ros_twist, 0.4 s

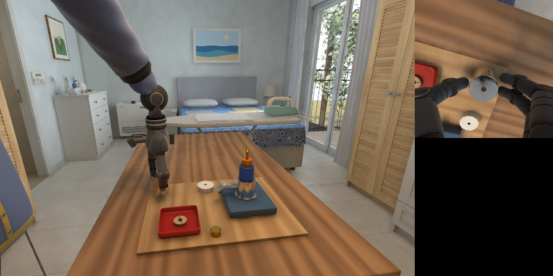R 579 159 871, -1 1 -100, -30 95 1, 59, tips 0 -41 166, 15 40 168, -15 40 168. Base. Camera 699 -468 1197, 5 96 -28, 100 -5 -1

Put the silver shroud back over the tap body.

twist: {linear: {x: 0.000, y: 0.000, z: 0.000}, angular: {x: 0.00, y: 0.00, z: 0.00}}
gripper: {position: 0.050}
thumb: {thumb_x: 0.000, thumb_y: 0.008, thumb_z: -0.006}
index: {index_x: 0.000, index_y: -0.012, index_z: -0.011}
middle: {middle_x: 0.000, middle_y: -0.009, middle_z: -0.011}
cmd_vel: {linear: {x: 0.000, y: 0.000}, angular: {z: 0.000}}
